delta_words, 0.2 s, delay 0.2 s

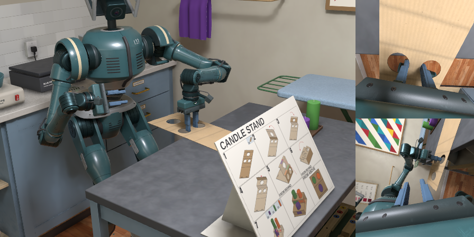R -219 512 1597, 85 8 53, 18 88 -43, 28. L 40 671 1678, 1 100 0, -75 0 -67, 30. Camera 1498, -1 35 94, 100 3 0

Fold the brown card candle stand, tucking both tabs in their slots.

R left 2 up 3 away 8 tipaway 9 ccw 3 tipleft 1 L up 7 near 1 ccw 1 close 10
